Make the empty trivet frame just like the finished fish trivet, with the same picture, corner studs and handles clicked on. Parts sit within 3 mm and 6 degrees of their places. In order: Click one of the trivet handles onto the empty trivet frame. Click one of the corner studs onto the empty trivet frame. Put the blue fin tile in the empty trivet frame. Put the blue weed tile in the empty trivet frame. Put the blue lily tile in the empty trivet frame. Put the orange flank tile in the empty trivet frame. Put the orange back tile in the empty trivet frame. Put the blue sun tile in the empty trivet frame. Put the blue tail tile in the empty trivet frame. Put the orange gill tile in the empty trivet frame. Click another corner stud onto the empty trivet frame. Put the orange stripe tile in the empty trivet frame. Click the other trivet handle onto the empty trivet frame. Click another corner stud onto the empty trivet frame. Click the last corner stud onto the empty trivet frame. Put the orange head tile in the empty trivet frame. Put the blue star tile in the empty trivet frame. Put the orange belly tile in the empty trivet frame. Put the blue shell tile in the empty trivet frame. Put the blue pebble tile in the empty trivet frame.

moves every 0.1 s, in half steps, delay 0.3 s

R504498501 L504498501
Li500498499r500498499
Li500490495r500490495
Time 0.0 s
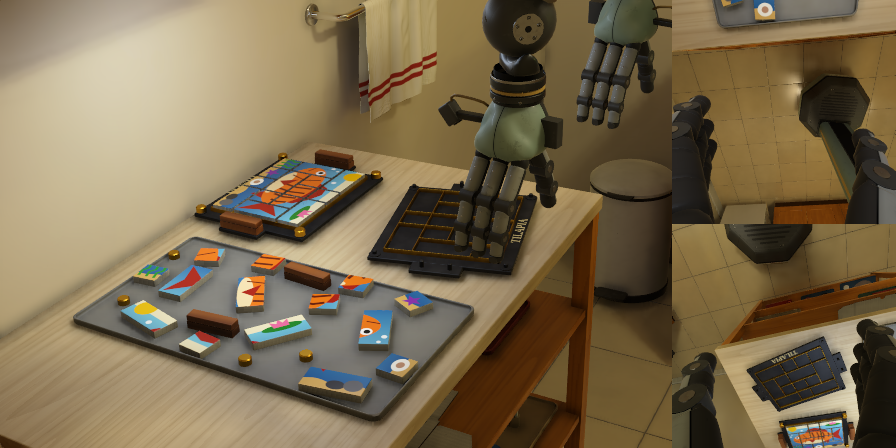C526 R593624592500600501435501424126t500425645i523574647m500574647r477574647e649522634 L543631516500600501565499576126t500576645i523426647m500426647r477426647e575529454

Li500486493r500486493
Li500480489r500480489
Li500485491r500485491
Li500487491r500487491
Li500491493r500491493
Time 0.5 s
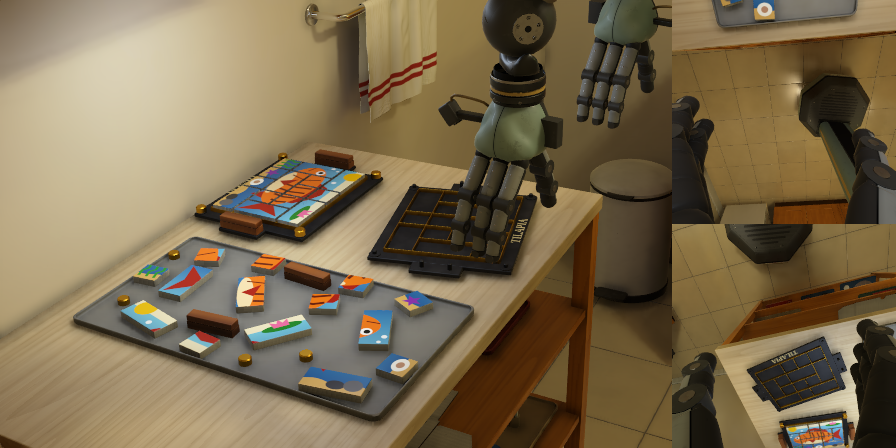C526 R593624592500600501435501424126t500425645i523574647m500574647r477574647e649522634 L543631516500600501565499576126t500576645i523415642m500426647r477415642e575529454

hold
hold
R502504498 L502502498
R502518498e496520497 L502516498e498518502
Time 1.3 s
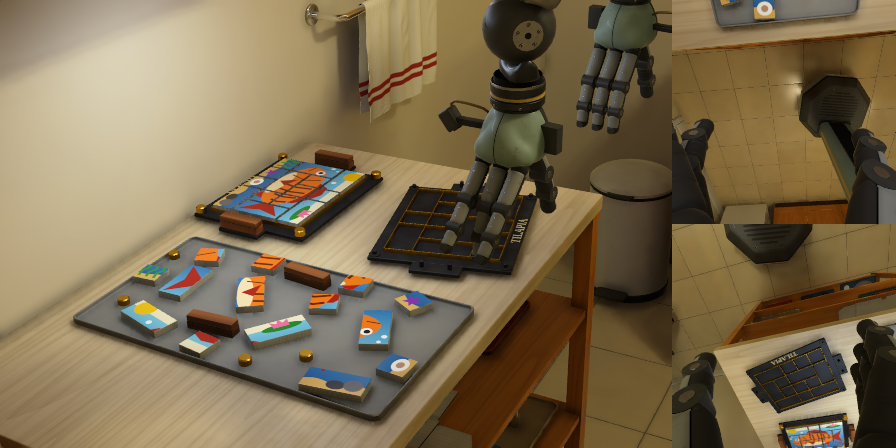C526 R594628592500600501435501424126t500425645i523574647m500574647r477574647e649526634 L543635516500600501565499576126t500576645i523398630m500426647r477398630e575533454

R504544501e498544500 L504542501e498544502
R504534501e500540498 L504532501e500540500
R504516501e503526496 L504516499e504528501
hold
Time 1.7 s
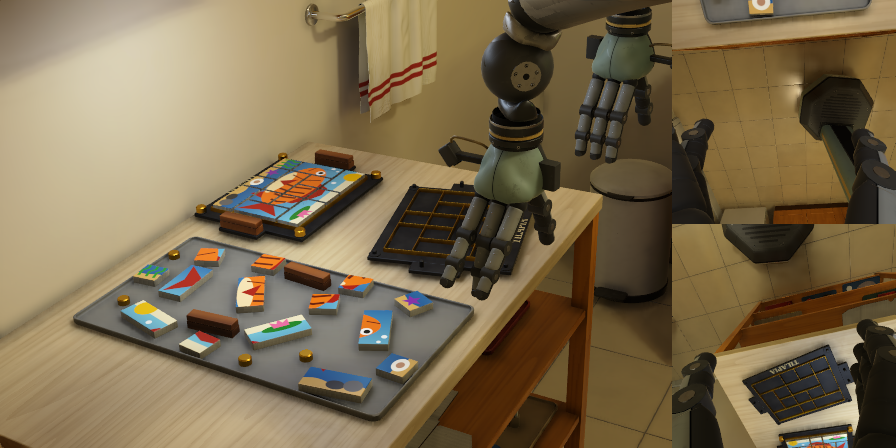C526 R593638592500600501435501424126t500425645i523574647m500574647r477574647e649534634 L542645516500600501565499576126t500576645i523398630m500426647r477398630e575541454

hold
L502498500
hold
hold
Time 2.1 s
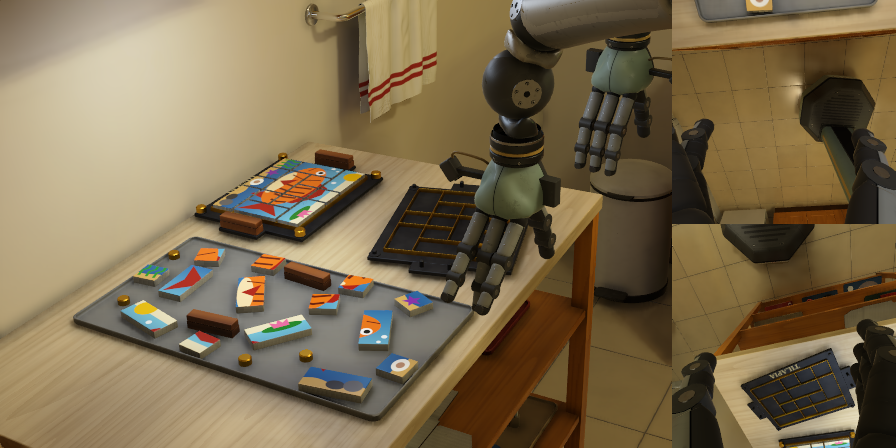C526 R594641592500600501435501424126t500425645i523574647m500574647r477574647e650539634 L543648516500600501565499576126t500576645i523398630m500426647r477398630e576546454

B500501498
B499505491
B497509482
B496514473
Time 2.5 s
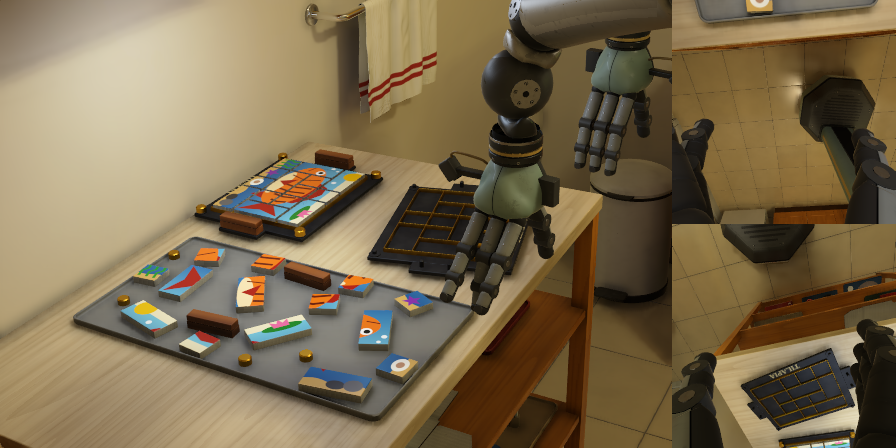C526 R593641592500600501435501424126t500425645i523574647m500574647r477574647e649539634 L542648516500600501565499576126t500576645i523398630m500426647r477398630e575547454

B496518465
B495523457
B494527449
R502500500 B493530442
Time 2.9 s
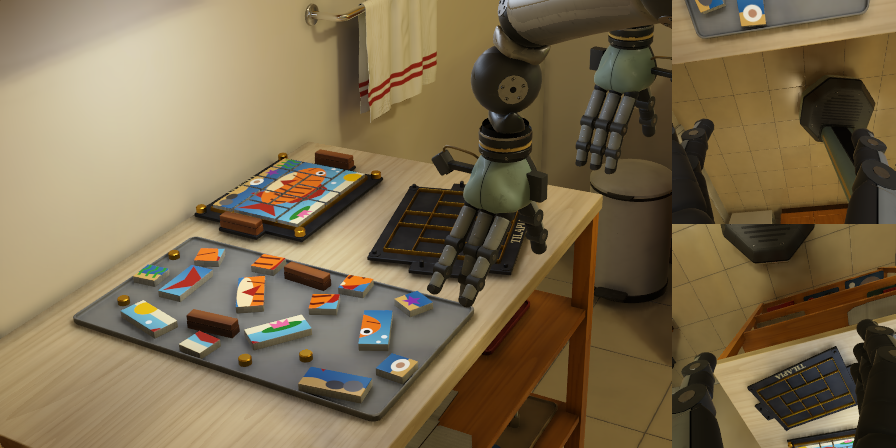C526 R595641593500600501429501430126t500425645i523574647m500574647r477574647e654539631 L539648521500600501571499570126t500576645i523398630m500426647r477398630e566547457

B493532437
B493535431
B492538427
B492540422
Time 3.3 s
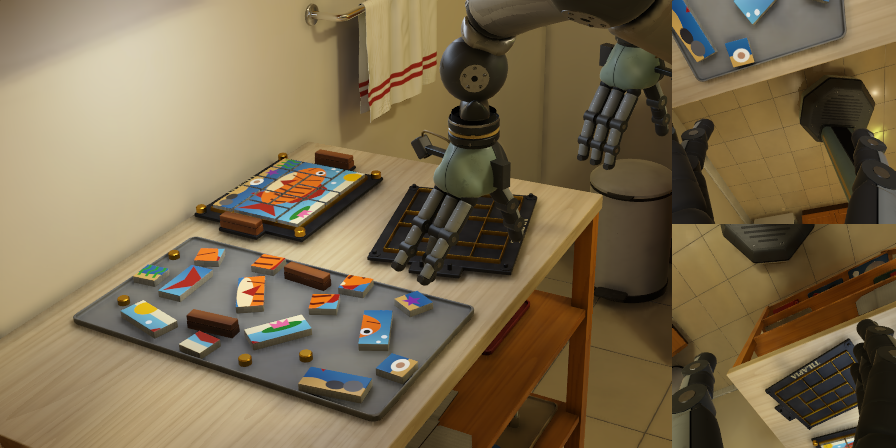C526 R599641596500600501418501443126t500425645i523574647m500574647r477574647e664539622 L531648535500600501582499557126t500576645i523398630m500426647r477398630e547547467

B492541421
B492541421
B491543418
L504498499 B492542419
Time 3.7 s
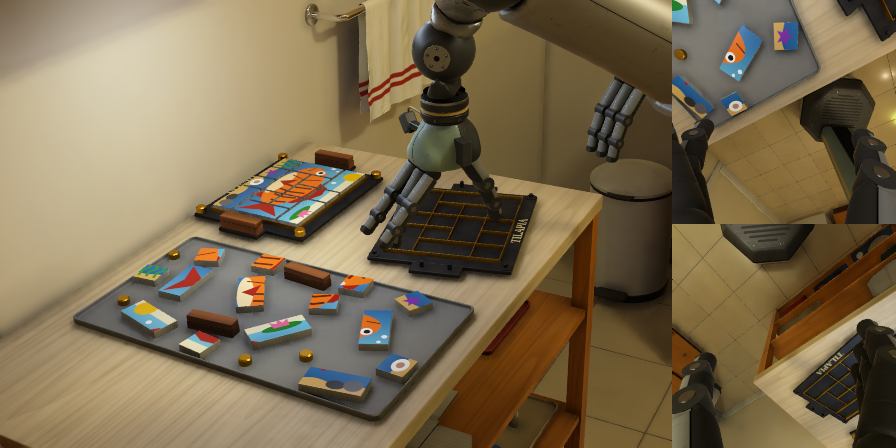C526 R605641598501600501407501464126t500425645i523574647m500574647r477574647e674539610 L525648555501600501593499537126t500576645i523398630m500426647r477398630e525547485

B492540422
B492539423
B492538427
B493535433
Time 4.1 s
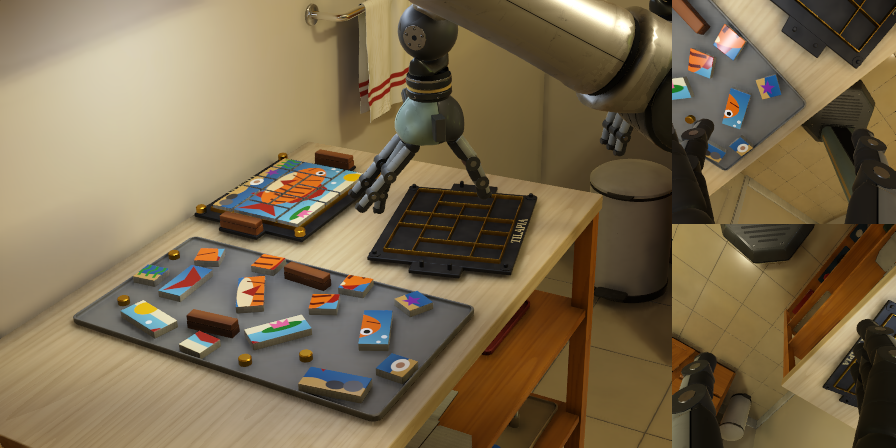C526 R612641599501600501401501488126t500425645i523574647m500574647r477574647e682539593 L524648577501600500599499513126t500576645i523398630m500426647r477398630e507547509

B493532438
B493530442
B494525451
B495521459
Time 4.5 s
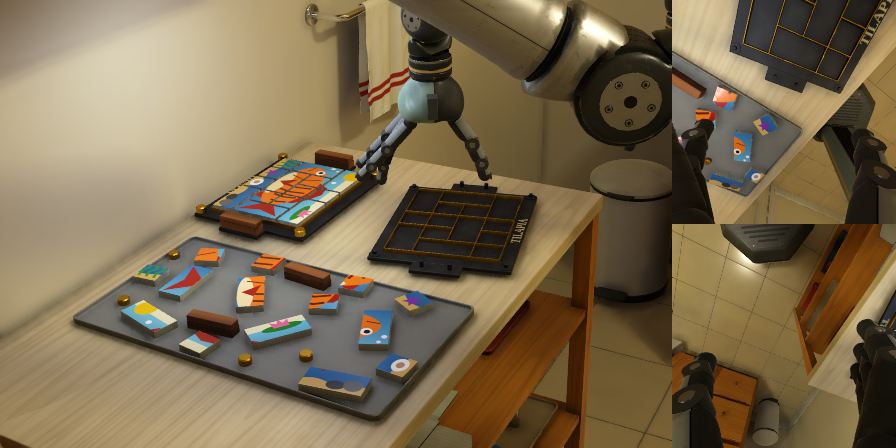C526 R618641599501600501400501509126t500425645i523574647m500574647r477574647e685539578 L527648596501600500600499491126t500576645i523398630m500426647r477398630e496546533

B496517466
B497514473
B498509483
B499504492
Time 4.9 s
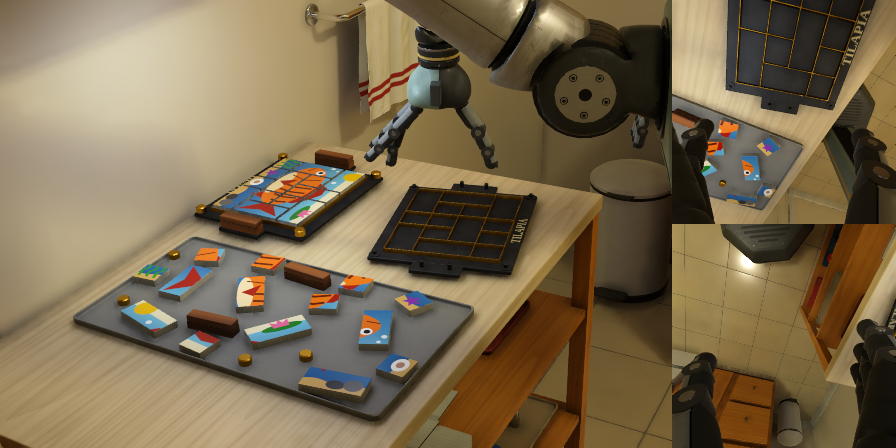C526 R622641598501600500402501522126t500425645i523574647m500574647r477574647e686539568 L531648607501600500598499478126t500576645i523398630m500426647r477398630e492546549

hold
hold
hold
hold
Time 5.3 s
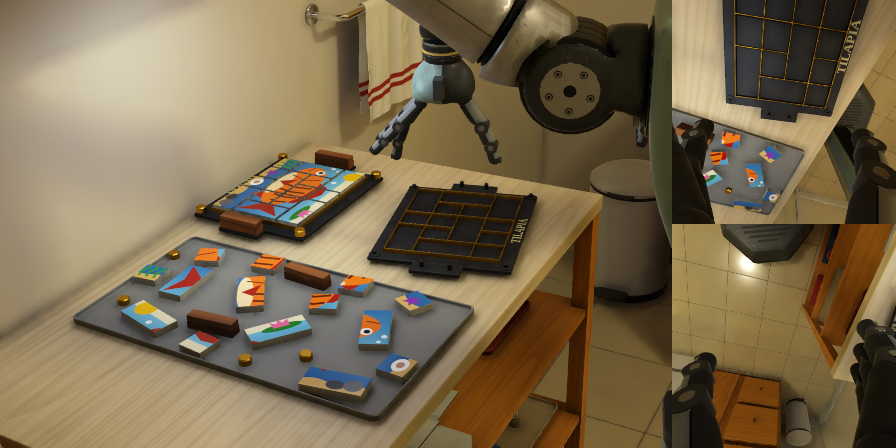C526 R623641598501600500403501525126t500425645i523574647m500574647r477574647e686539566 L532648610501600500597499475126t500576645i523398630m500426647r477398630e492546553

hold
L491504494500494500500t500498500m500503500
L483510491500486500500t500494500m500506500
L472516488500476500500t500491500m500509500
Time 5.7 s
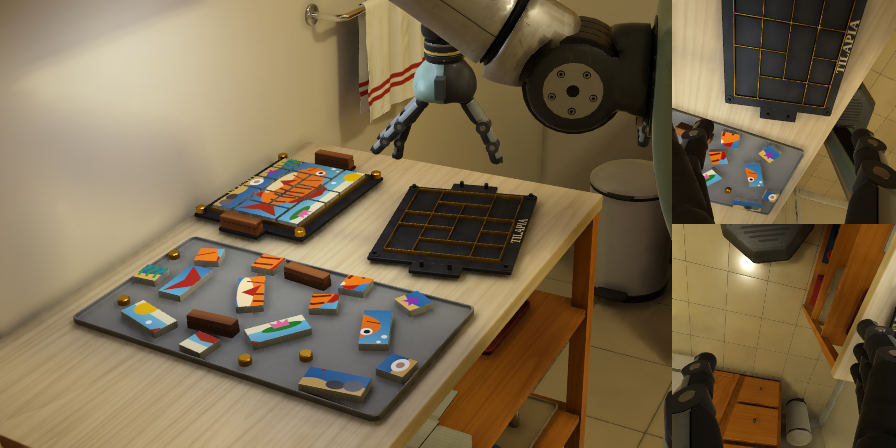C526 R623641598501600500403501525126t500425645i523574647m500574647r477574647e685539566 L532648609501600500597499475126t500576645i523398630m500426647r477398630e492547553

L458522486500470500500t500490500m500510500
L447530481500466500500t500490500m500510500
L437534477502462500500t500492500m500510500
L435536477502460502500t500493500m500511500
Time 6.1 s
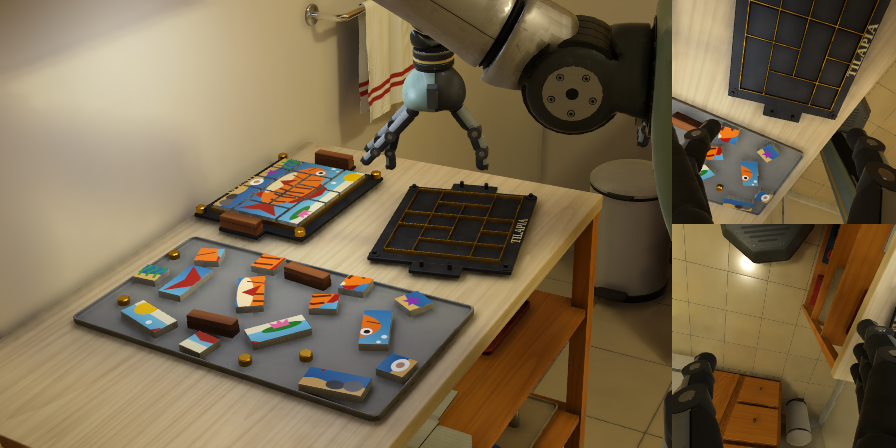C526 R623641598501600500403501525126t500425645i523574647m500574647r477574647e685539566 L527651608501600500599499488117t500568645i523398630m500434647r477398630e489549551

L435536477500460502500t500494500m500511500
L435534477500460500500t500494499m500511500
L435532479500462500500t500493499m500511500
L435532477500462502500t500492499m500511500
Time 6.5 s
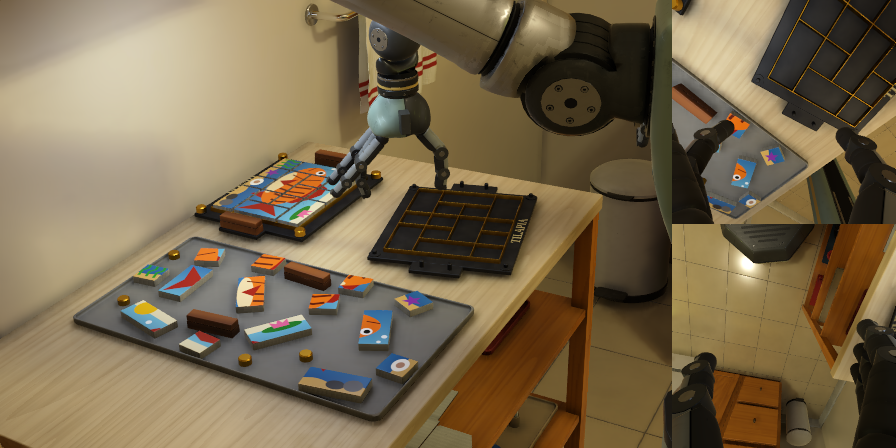C526 R623641598501600500403501525126t500425645i523574647m500574647r477574647e685539566 L511660603501600500598499521092t500558646i523398630m500449647r477398630e485553542

L435532477500462502500t500492500m500512500
L435530479500462500500t500491500m500512500
L437526479500462500500t500491500m500511500
L441524480500462502500t500491500m500505500
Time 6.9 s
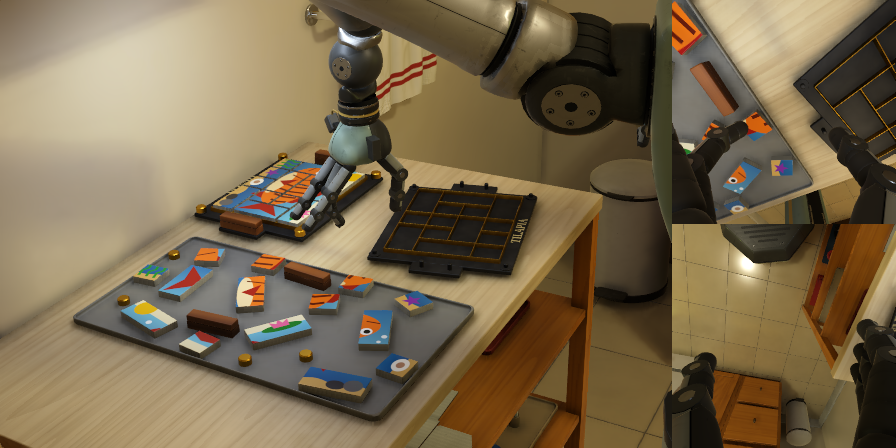C526 R623641598501600500403501525126t500425645i523574647m500574647r477574647e686539566 L496668599500600500587500548071t500550645i523398630m500462647r477398630e484553537

L449520482500462502500t500491500m500504500
L460514486500468500500t500490500
L472508488502474500500t500489500
L483504491502484502500t500497499m500507498
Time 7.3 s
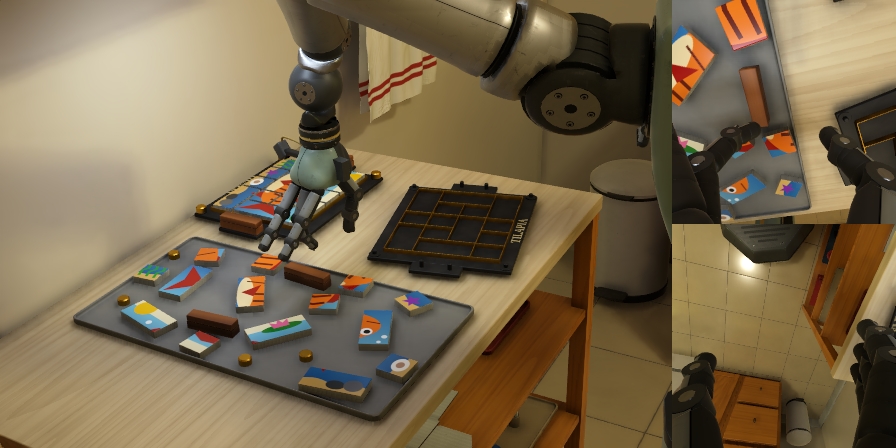C526 R623641598501600500403501525126t500425645i523574647m500574647r477574647e686539566 L483674595500600500570500572053t500541645i523398630m500471647r477398630e483555535

L491500494500492502500t500487497i500502501m500522493r500502501
Lt500498500i500499499m500499500r500499499
Lt500498500i500499499m500497501r500499499
Lt500500501i500496496m500489503r500496496
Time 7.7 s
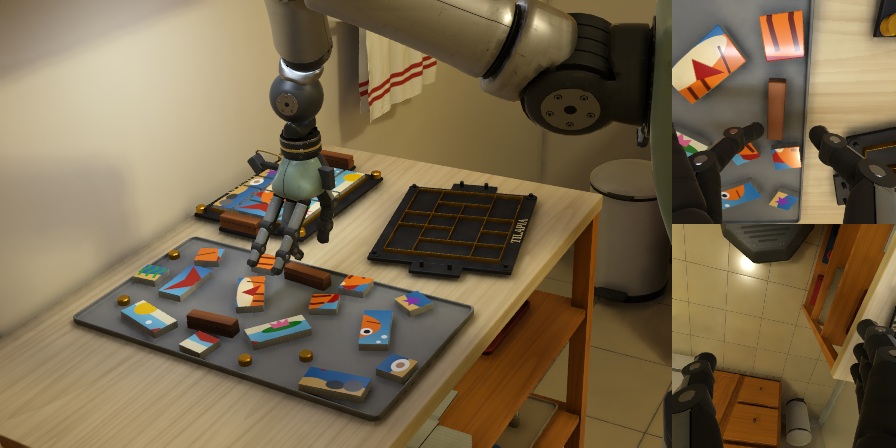C526 R623641598501600500403501525126t500425645i523574647m500574647r477574647e686539566 L478675593500600500559500581035t500532644i523399630m500480645r477399630e483555534

hold
hold
Li500496496r500496496
L503496496i500496496m500499500r500496496
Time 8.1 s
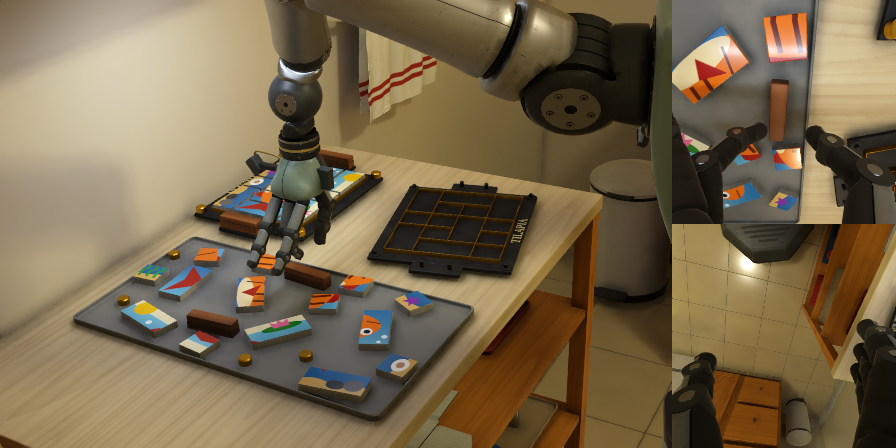C526 R623641598501600500403501525126t500425645i523574647m500574647r477574647e686539566 L478675593500600500559500581036t500529645i523400631m500476646r477400631e483555534

hold
L503496496
hold
hold
hold
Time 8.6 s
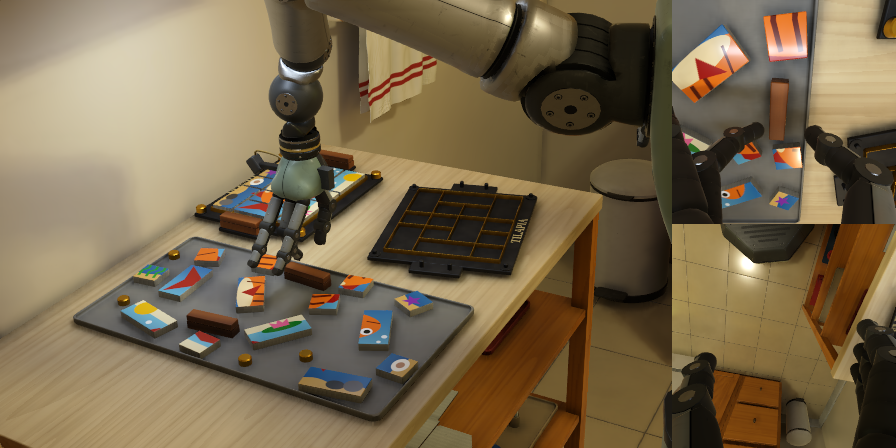C526 R623641598501600500403501525126t500425645i523574647m500574647r477574647e686539566 L478675593500600500559500581038t500529645i523400632m500473646r477400632e483555534

L499504496t500497500i500497497m500503500r500497497
L495512493m500505499
L495518493500498498500t500486496i500499499m500522493r500499499
L497522493t500498500i500497497m500501500r500497497
L499524494t500494499i500497497m500507499r500497497
L499524496t500503502m500491504
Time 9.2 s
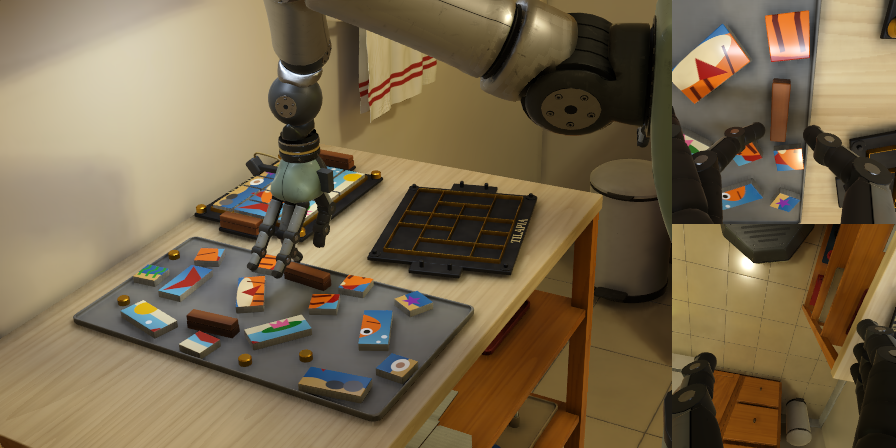C526 R623641598501600500403501525126t500425645i523574647m500574647r477574647e686539566 L477677593500600500559500581034t500527645i523401632m500475646r477401632e483556534

L499522496m500495502
L500516498
L502510498
L503506496
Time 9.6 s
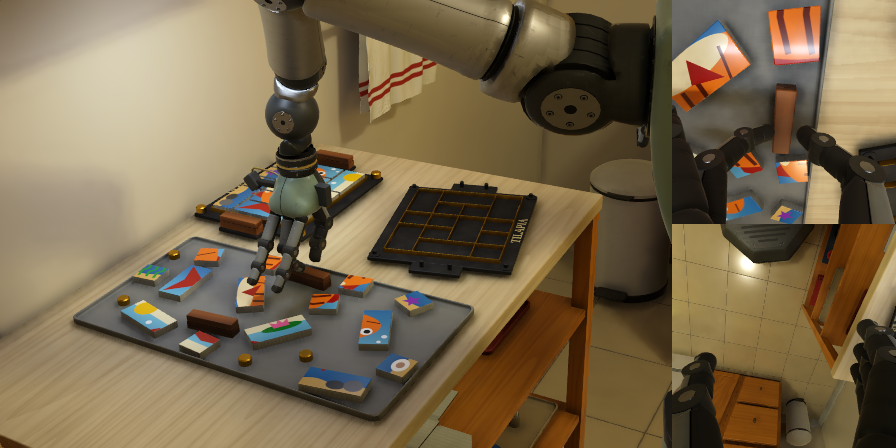C526 R623641598501600500403501525126t500425645i523574647m500574647r477574647e686539566 L477682592501600500558500581020t500521644i523402633m500483645r477402633e482558536

Lm500499500
hold
L500498498
hold
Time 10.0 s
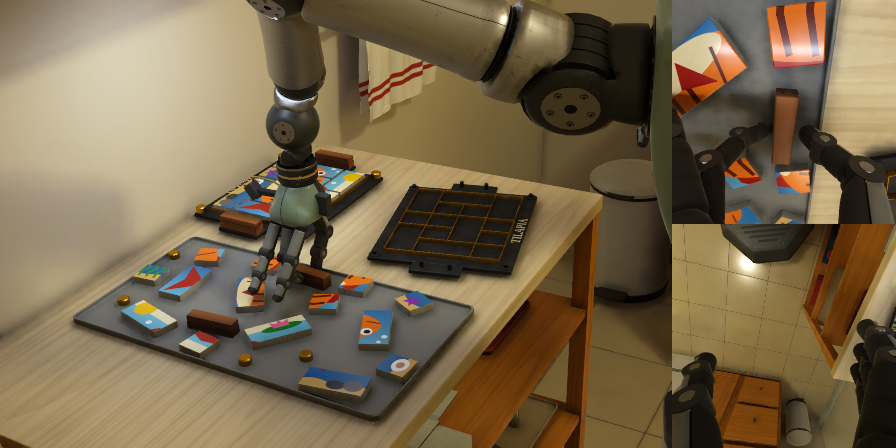C526 R623641598501600500403501525126t500425645i523574647m500574647r477574647e686539566 L476685592501600500558500581028t500523645i523402633m500478647r477402633e481560537

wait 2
L502498498502500502500t500496500m500504500
Lt500495500m500507500
Lt500495500m500505500
Lt500495500m500505500
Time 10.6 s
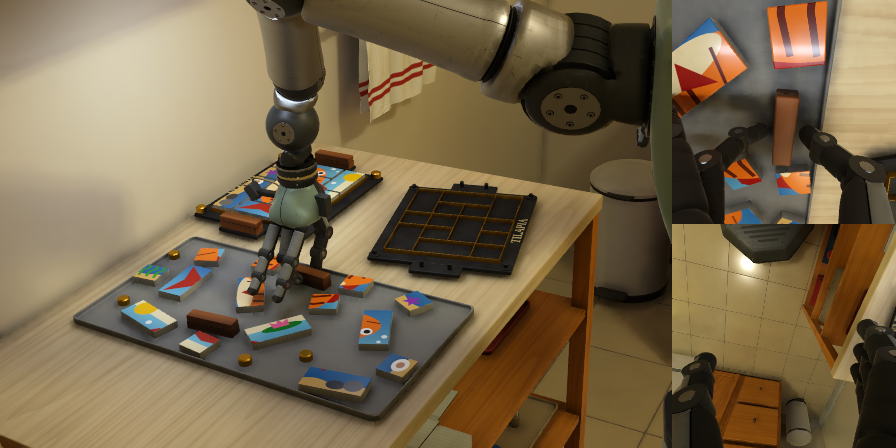C526 R623641598501600500403501525126t500425645i523574647m500574647r477574647e686539566 L476685592500600500558500581027t500523645i523402633m500478647r477402633e481560537

Lt500495500m500505500
Lt500495498m500507497
Lt500485493i500498498m500523489r500498498
Lt500476487i500501501m500536478r500501501
L503496496t500474486i500504503m500538476r500504503
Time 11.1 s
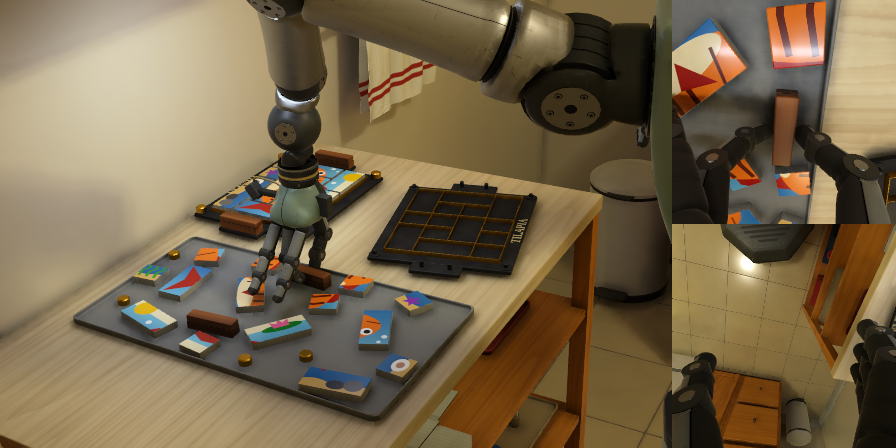C526 R623641598501600500403501525126t500425645i523574647m500574647r477574647e686539566 L476685592500600500558500581017t500518645i523402633m500483647r477402633e481560537

L503482496t500474486i500505504m500540475r500505504
L502468498i500505504r500505504
L507458505500498500500i500505504r500505504
L517456516
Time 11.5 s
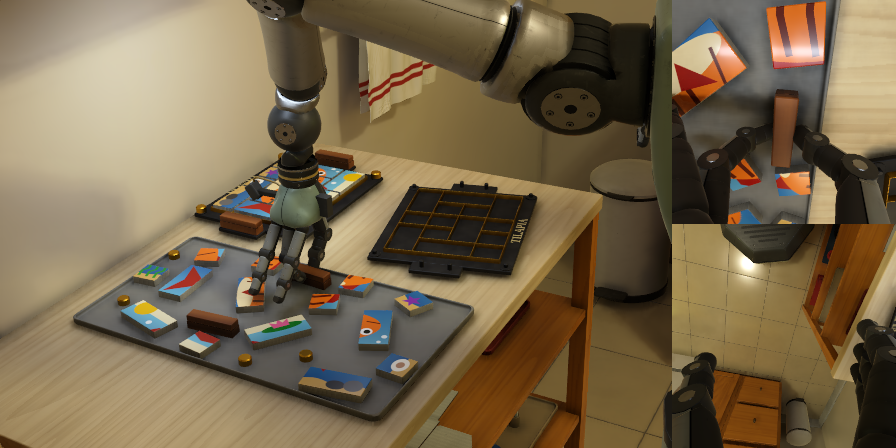C526 R623641598501600500403501525126t500425645i523574647m500574647r477574647e686539566 L477685592500600500558500581013t500516644i523405636m500485646r477405636e481559536

L536468534500496500500
L553482553500494500500
L571494573500492500500e484560550
L581496583500490500500
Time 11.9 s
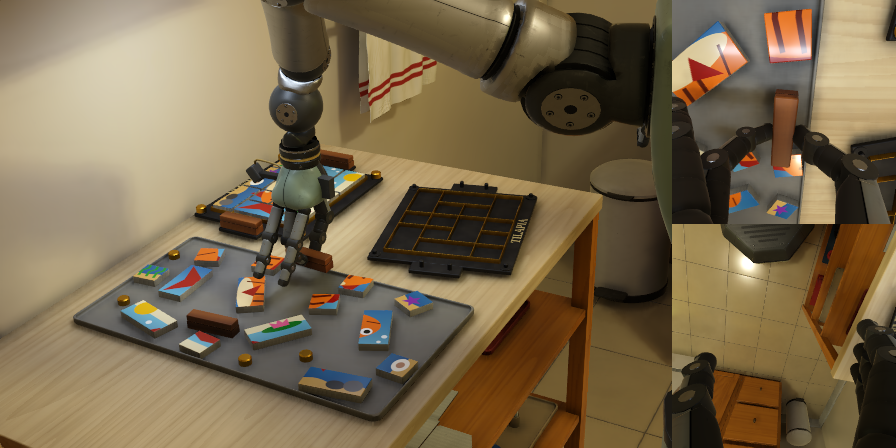C526 R623641598501600500403501525126t500425645i523574647m500574647r477574647e686539566 L479677595500600500557500582013t500516644i523411640m500485646r477411640e482557536

L580496581500490502500
L572498571500492502500
L556496556502494500500
L531494531502494500500e504570529
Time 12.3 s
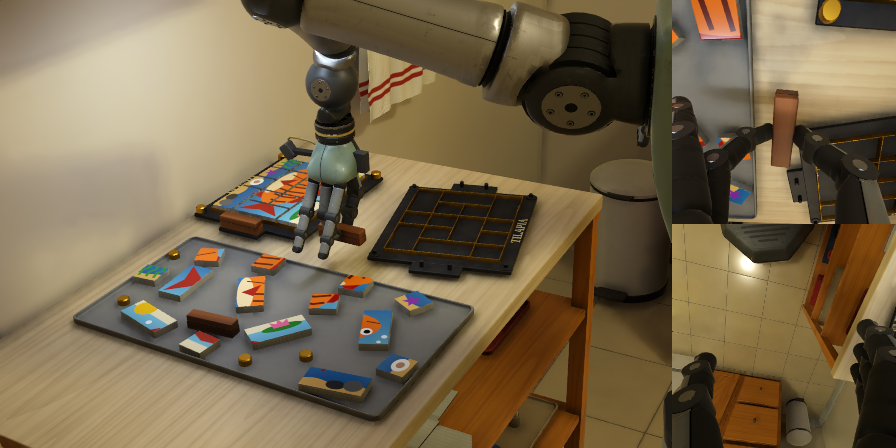C526 R623641598501600500403501525126t500425645i523574647m500574647r477574647e685539566 L493676609500600500553500585013t500516644i523412641m500485646r477412641e480567545

Re496500501 L512494511e505516517
L507496504e506490513
L515498507e509486518
L515498509e509480518
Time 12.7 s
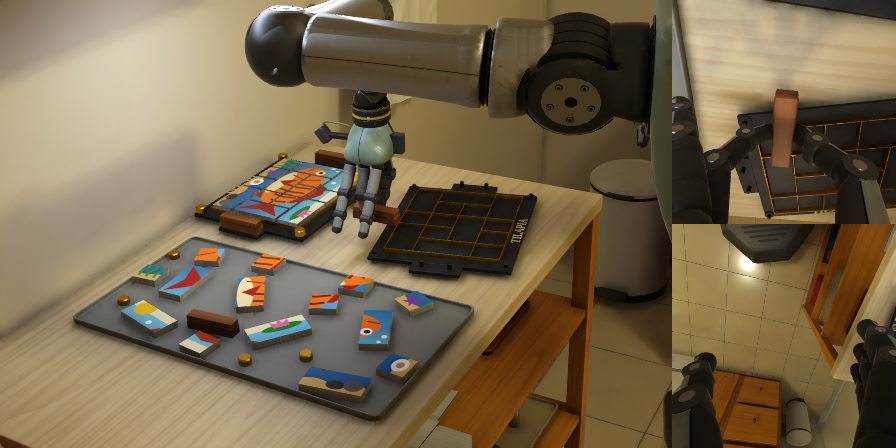C526 R623641598501600500403501525126t500425645i523574647m500574647r477574647e686539566 L505675622500600500547500588013t500516644i523413641m500485646r477413641e479587555

L513498507
L511496506
L511498504
L511496506
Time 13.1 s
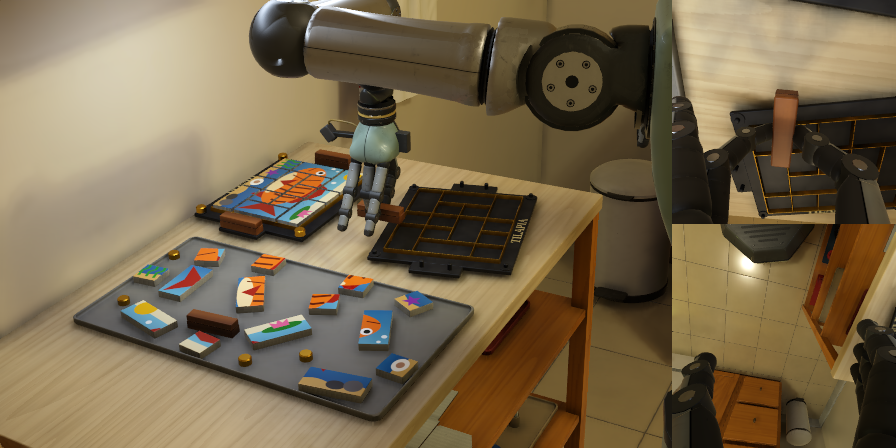C526 R623641598501600500403501525126t500425645i523574647m500574647r477574647e685539566 L507676623499600500547500588013t500516644i523413641m500485646r477413641e481585558

L509496506500498498500
L507496505e513472517
L507498505e515468517
L509498504e513478517
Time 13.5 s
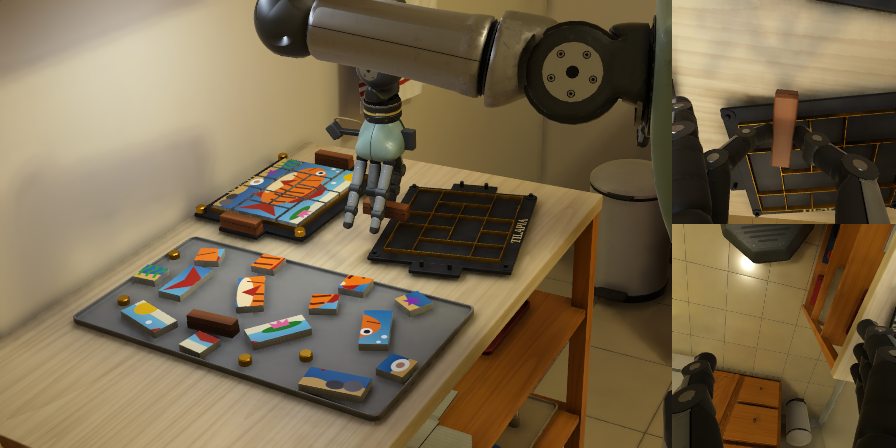C526 R623641598501600500403501525126t500425645i523574647m500574647r477574647e685539566 L509676626500600500547500588013t500516644i523413641m500485646r477413641e483578562

L509496504500498500500
L509496506
L509498506
L509498506
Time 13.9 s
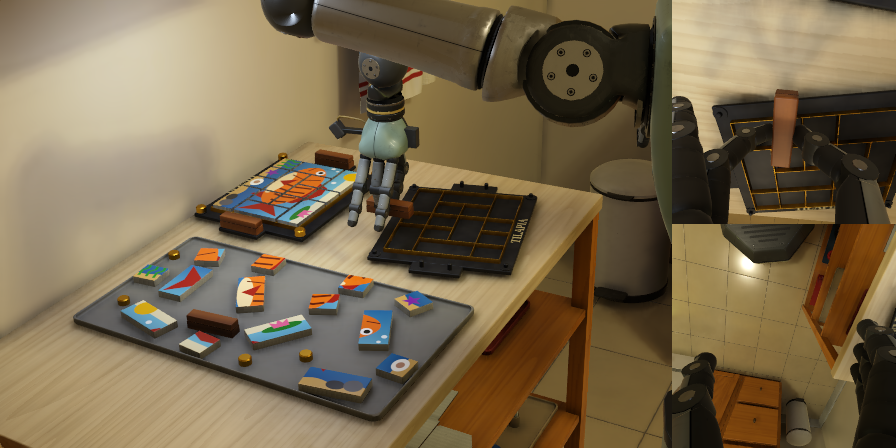C526 R623641598501600500403501525126t500425645i523574647m500574647r477574647e685539566 L511676627500600500546500589013t500516644i523413641m500485646r477413641e485574564

L509496506t500475487m500541474e515482517
L509496504500498502500
L511496504
L509498506
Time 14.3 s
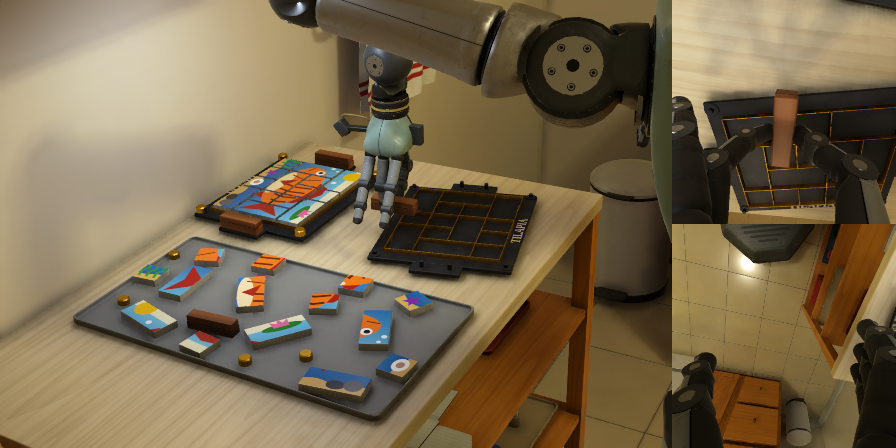C526 R623641598501600500403501525126t500425645i523574647m500574647r477574647e685539566 L513676630501600500546500589013t500516644i523413641m500485646r477413641e487571568

L522498523502496500500e532470535
L556496556502492500500
L584494582500490500500
L594498592500490500500
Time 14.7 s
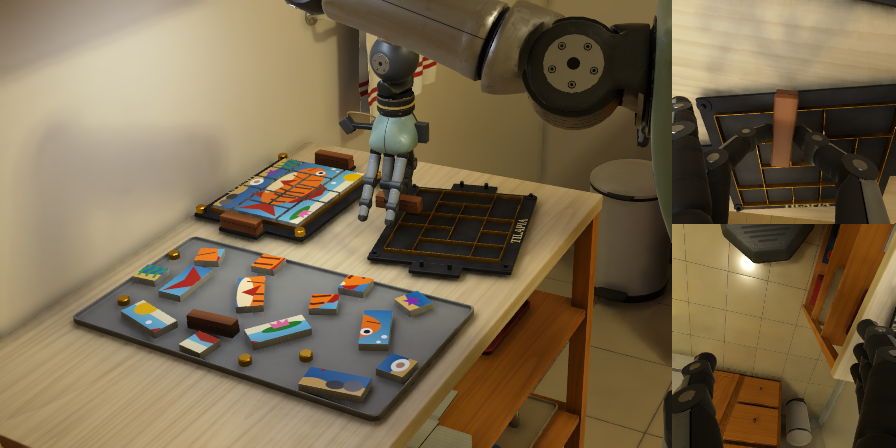C526 R623641598501600500403501525126t500425645i523574647m500574647r477574647e685539566 L515676632500600500544500590013t500516644i523413641m500485646r477413641e492566572

L590496589500490500500
L580496579500490498500
L565498564502490498500
L551502551502492498500
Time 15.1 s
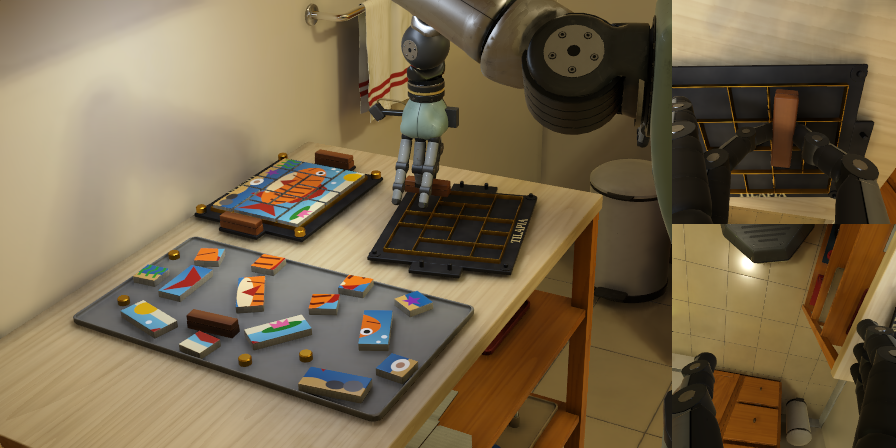C526 R623641598501600500403501525126t500425645i523574647m500574647r477574647e685539566 L533676650499600500538500592013t500516644i523413641m500485646r477413641e512562592

L536504534502494500500
L522508521
L513508509
hold
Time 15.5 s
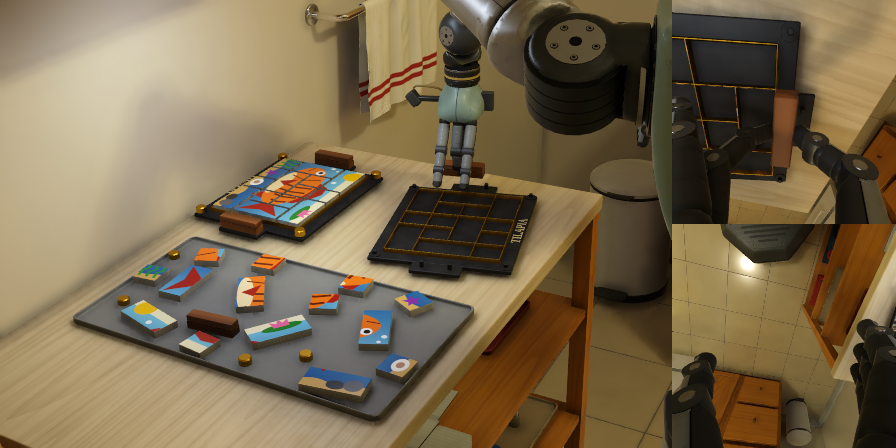C526 R623641598501600500403501525126t500425645i523574647m500574647r477574647e685539566 L545676663500600500532500595013t500516644i523413641m500485646r477413641e523563600

L500496498
hold
hold
hold
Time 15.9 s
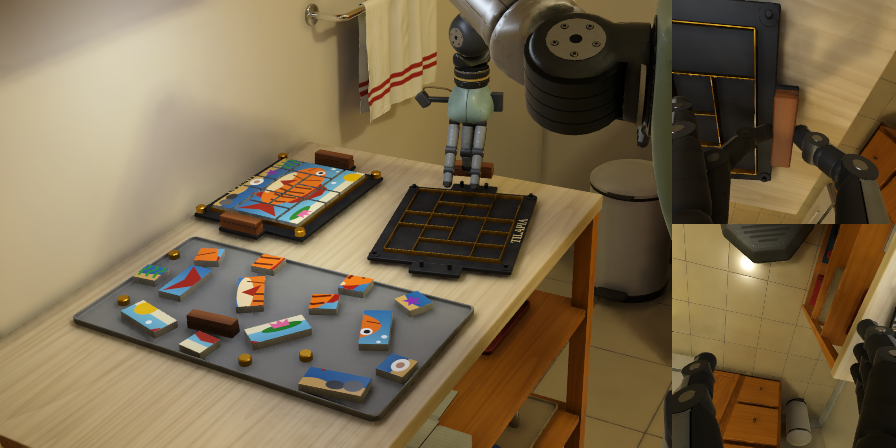C526 R623641598501600500403501525126t500425645i523574647m500574647r477574647e685539566 L548678666500600500531500595013t500516644i523413641m500485646r477413641e527565603

L505508497
L509518498
L509516498
L505508497
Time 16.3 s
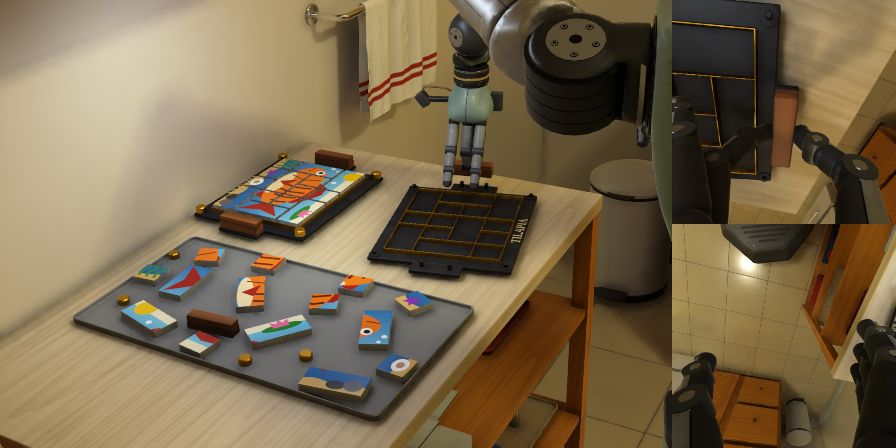C526 R623641598501600500403501525126t500425645i523574647m500574647r477574647e685539566 L549678666500600500531500595013t500516644i523413641m500485646r477413641e527565603

L503504496500500498500
L503506496
L501508496
L500510498
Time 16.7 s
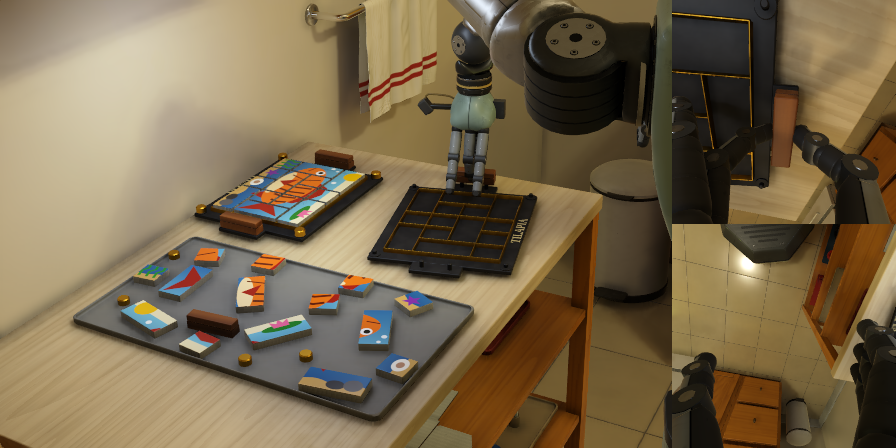C526 R623641598501600500403501525126t500425645i523574647m500574647r477574647e685539566 L550682666500600500531500595013t500516644i523413641m500485646r477413641e528567604

L500508498
L502504498
hold
hold
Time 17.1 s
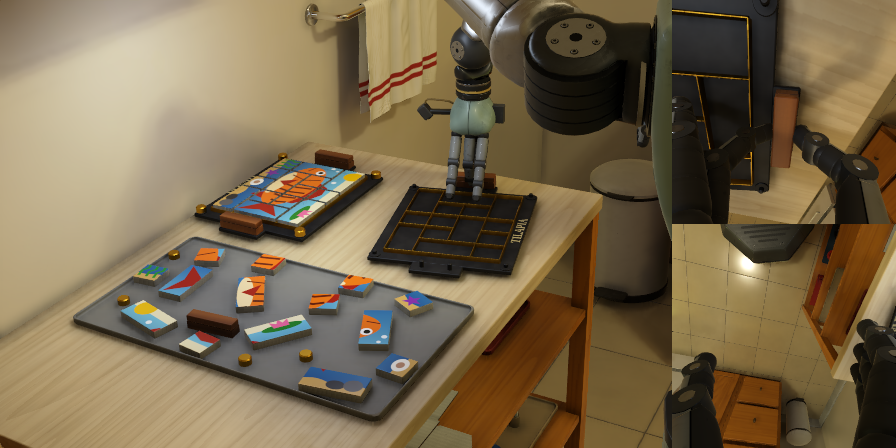C526 R623641598501600500403501525126t500425645i523574647m500574647r477574647e685539566 L550684666501600500531500595013t500516644i523413641m500485646r477413641e528569604

hold
hold
L500504498
L500510498e515502507
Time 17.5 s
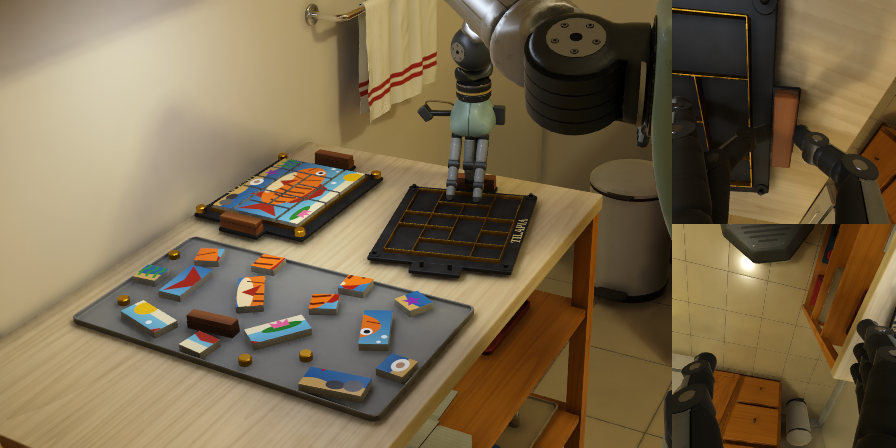C526 R623641598501600500403501525126t500425645i523574647m500574647r477574647e685539566 L550684666501600500531500595013t500516644i523413641m500485646r477413641e528569604

L500512498e519500508
L500516498e515504507
hold
hold
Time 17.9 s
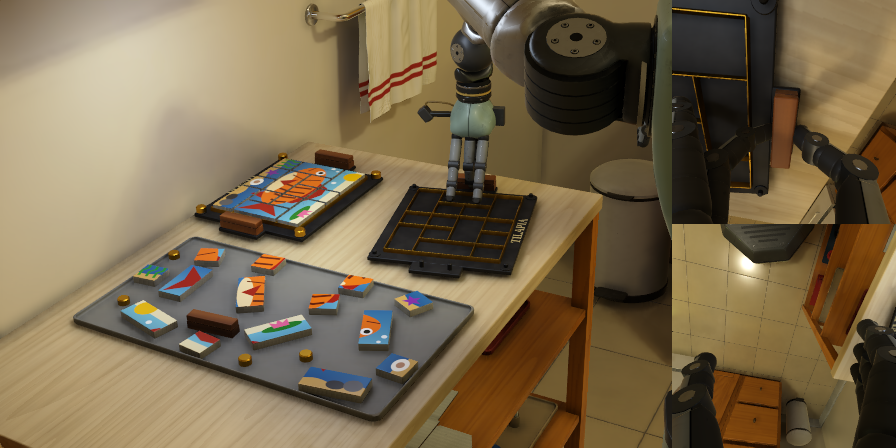C526 R623641597501600500403501525126t500425645i523574647m500574647r477574647e685539566 L550685666501600501531499595013t500515644i523413641m500485646r477413641e529568604

L498506498
L498498498t500475487m500540475
L500496498
L500494498
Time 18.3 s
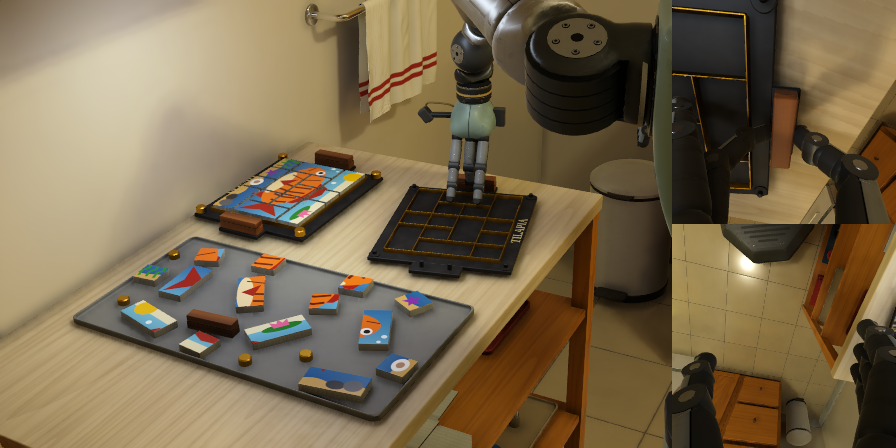C526 R623641597501600500403501525126t500425645i523574647m500574647r477574647e685539566 L550685666501600500531499595013t500515643i523413641m500485646r477413641e531567605

hold
hold
L500496498t500480490i500499499m500532483r500499499
L500498498500500500500t500493497i500499500m500512496r500499500
Lt500501500m500500501
